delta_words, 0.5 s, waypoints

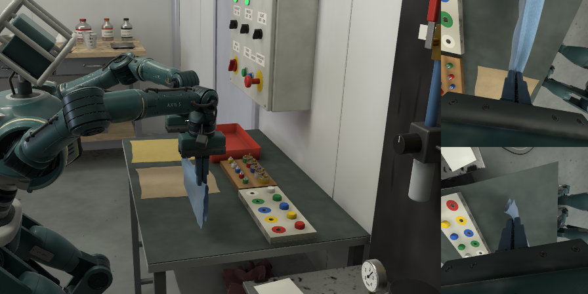R -42 508 1152, -1 100 0, -97 -1 -25, 2. L -93 506 1335, 0 100 0, -97 0 -25, 2. Base. Camera 679, 0 34 94, 100 -1 0

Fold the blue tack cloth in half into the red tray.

R away 1 tipaway 0 open 1 L away 1 open 1 B501533501
